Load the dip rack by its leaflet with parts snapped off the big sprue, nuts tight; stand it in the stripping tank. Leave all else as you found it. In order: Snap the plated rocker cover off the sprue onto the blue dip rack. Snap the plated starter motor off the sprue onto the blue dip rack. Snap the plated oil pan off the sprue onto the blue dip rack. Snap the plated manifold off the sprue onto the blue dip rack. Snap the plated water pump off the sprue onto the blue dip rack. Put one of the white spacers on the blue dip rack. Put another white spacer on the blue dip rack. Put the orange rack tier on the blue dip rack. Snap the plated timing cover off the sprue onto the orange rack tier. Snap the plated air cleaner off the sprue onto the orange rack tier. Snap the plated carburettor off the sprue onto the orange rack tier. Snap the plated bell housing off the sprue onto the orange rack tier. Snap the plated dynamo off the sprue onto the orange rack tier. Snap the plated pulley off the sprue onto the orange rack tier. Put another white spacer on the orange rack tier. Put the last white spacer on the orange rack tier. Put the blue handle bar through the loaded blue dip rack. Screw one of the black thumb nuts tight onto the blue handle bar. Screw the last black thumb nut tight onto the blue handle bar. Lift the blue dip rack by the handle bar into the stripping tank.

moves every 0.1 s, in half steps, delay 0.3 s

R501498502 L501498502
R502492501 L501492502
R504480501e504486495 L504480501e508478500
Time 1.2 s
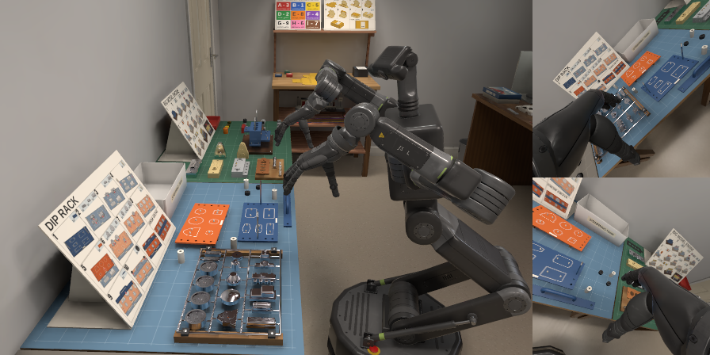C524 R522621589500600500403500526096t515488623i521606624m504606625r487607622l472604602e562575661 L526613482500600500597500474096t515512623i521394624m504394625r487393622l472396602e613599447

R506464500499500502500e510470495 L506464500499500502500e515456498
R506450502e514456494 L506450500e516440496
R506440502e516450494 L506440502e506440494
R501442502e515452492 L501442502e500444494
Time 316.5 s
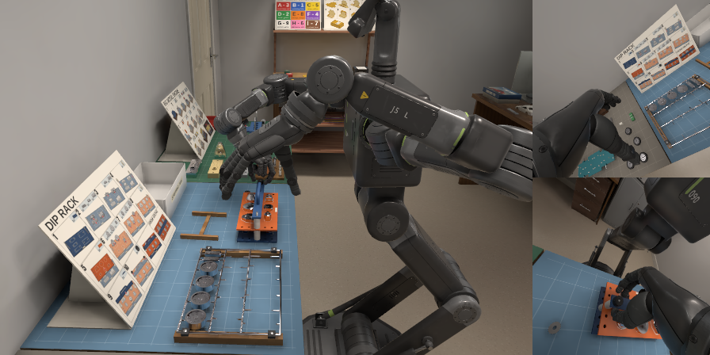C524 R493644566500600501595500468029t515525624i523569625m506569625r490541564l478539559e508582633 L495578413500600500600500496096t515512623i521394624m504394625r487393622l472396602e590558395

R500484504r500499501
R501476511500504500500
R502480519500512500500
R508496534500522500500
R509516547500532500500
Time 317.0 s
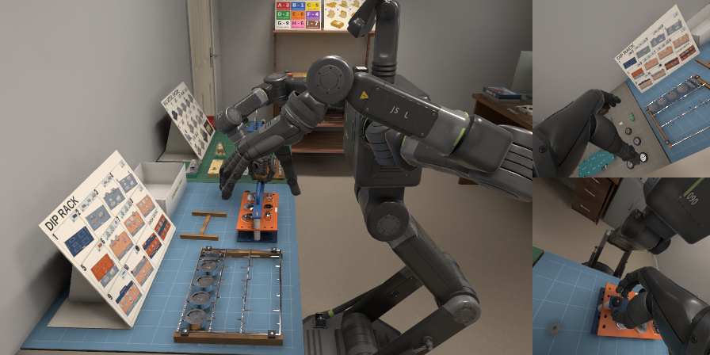C524 R493643566500600501595500468029t515525624i523569625m506569625r490540566l478539559e509582633 L495578413500600500600500496096t515512623i521394624m504394625r487393622l472396602e590558395

R507528555500538500500
R499532554500540500500e552506548
R491534551500540500500e546504540
R480532545500540500500
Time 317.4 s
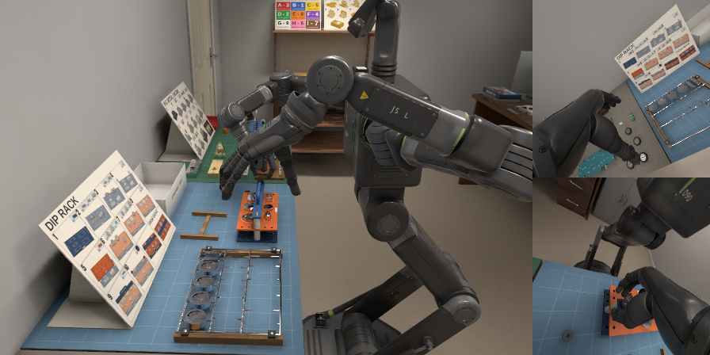C524 R494642573500600501588500453029t515525624i523569625m506569625r490540566l478539559e514582640 L495578413500600500600500496096t515512623i521394624m504394625r487393622l472396602e590558395

R471534541500542500500
R462532536498542501500
R455532531498540501500
R454528525498536501500
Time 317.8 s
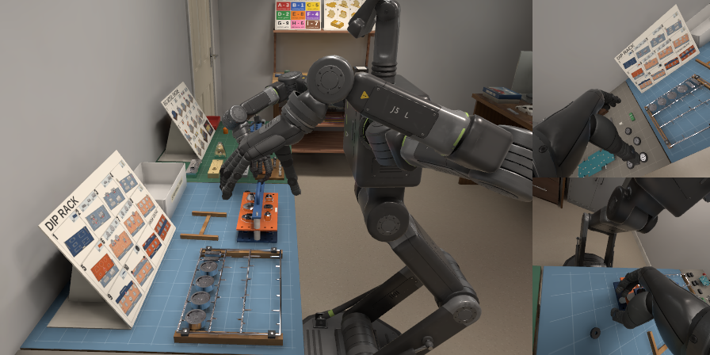C524 R492649582500600501572500431029t515525624i523569625m506569625r490540566l478539559e523583648 L495578413499600500600501496096t515512623i521394624m504394625r487393622l472396602e590558395

R462522518501528502500
R473514513501520502500
R486508507
hold
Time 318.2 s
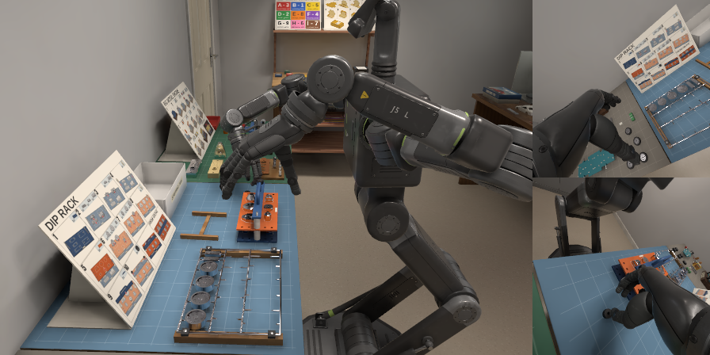C524 R484655587501600500552499415029t515525624i523569625m506569625r490540566l478539559e526586650 L495578413499600500600501496096t515512623i521394624m504394625r487393622l472396602e590558395

R498500501
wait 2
R497512504
R497528504
R497538504e495510494
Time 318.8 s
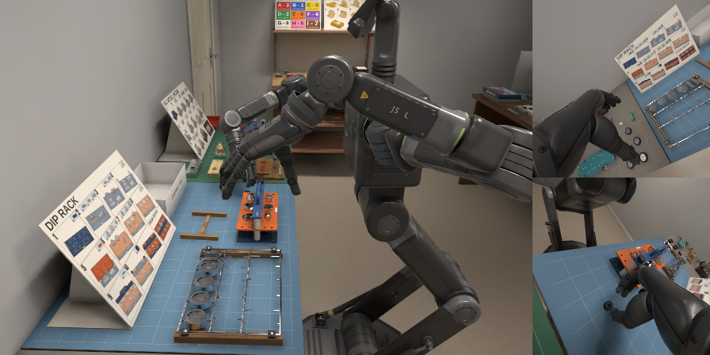C524 R481657588500600500547500412029t515525624i523569625m506569625r490540566l478539559e526587650 L495578413500600500600500496096t515512623i521394624m504394625r487393622l472396602e590558395

R499538503e495508494
R498530501
R500526500t500502500i500499500m500497500
R501514502t500504500i500497500m500495500
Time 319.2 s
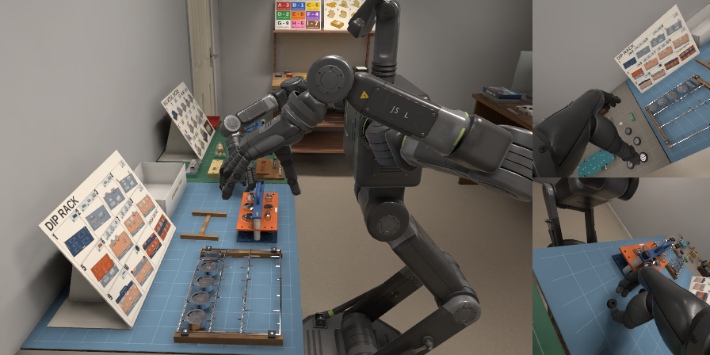C524 R481662589500600500547500412029t515525624i523569625m506569625r490540566l478539559e526588649 L495578413500600500600500496096t515512623i521394624m504394625r487393622l472396602e590558395

R501508502t500504500m500495500
Rt500504500i500497500m500495500
Rt500504500i500497500m500495500
Ri500497500m500495499
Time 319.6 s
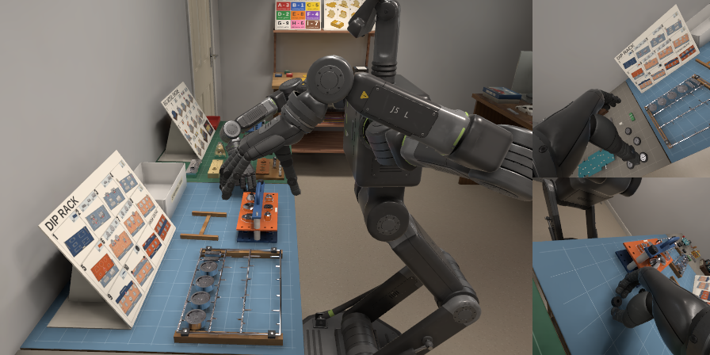C524 R481666589500600500547500412024t515527624i523567625m506565625r490540566l478539559e525590648 L495578413500600500600500496096t515512623i521394624m504394625r487393622l472396602e590558395

Rt500503500i500497500m500494499
Rt500504500i500497500m500495500
Rt500499500i500497500m500501500
Ri500496501m500501500
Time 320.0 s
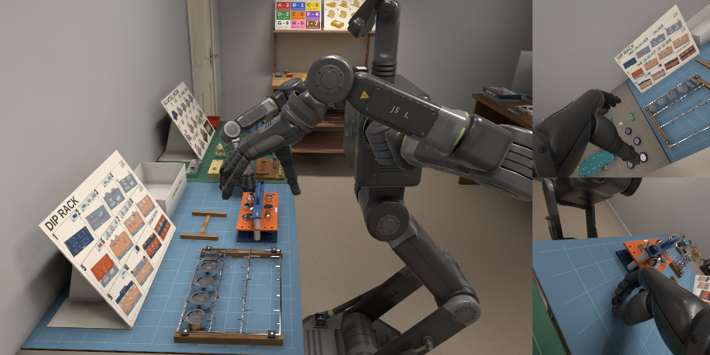C524 R481666589500600500547500412016t515531624i523564625m506560625r490540566l478539559e525590648 L495578413500600500600501496096t515512623i521394624m504394625r487393622l472396602e590558395

Ri500496500
Rt500504499i500500499m500498499
Rt501512497i500499498m500495498r500500498l501500499
Rt501513497i499498499m500495498r500500497l501500497
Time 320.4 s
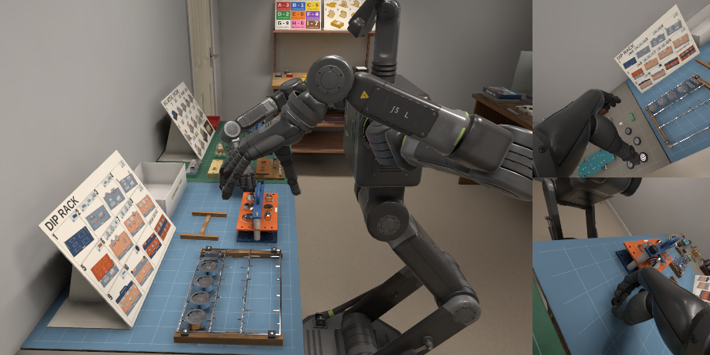C524 R481666589500600500547500412015t515530625i524561626m506560626r490540566l478539559e525590648 L495578413500600500600500496096t515512623i521394624m504394625r487393622l472396602e590558395

Rt501509498
Rt500509498i499495499m499494498r500500497
Rt500510497i499493498m499493497r500500497l501500498
Rt500511497l501501498
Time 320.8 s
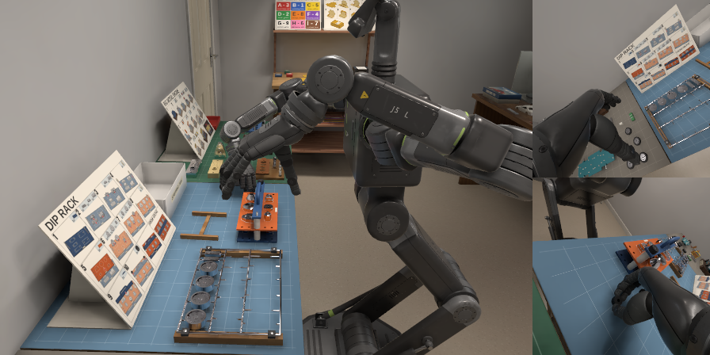C524 R481666589500600500547500412012t516533624i524562625m507559625r490540564l479540557e525590648 L495578413500600500600500496096t515512623i521394624m504394625r487393622l472396602e590558395

Rt500512496r500500497l500501498
R498498501t500513496l500500498
R498488501i499493498m500493497r500501497l500500498
R498472501r500501497l500501498
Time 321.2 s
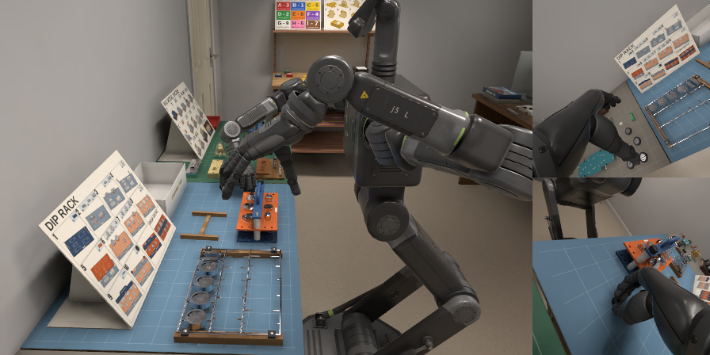C524 R481666589500600500547500412011t516533624i523561625m506558625r490540561l479540555e525590648 L495578413500600500600500496096t515512623i521394624m504394625r487393622l472396602e590558395

R499446498500502500500t501513496l500501498
R497430493500504500500t501514496r500501498
R487434473500508500500r500501499l500501499
R476452451499512498500e478482486
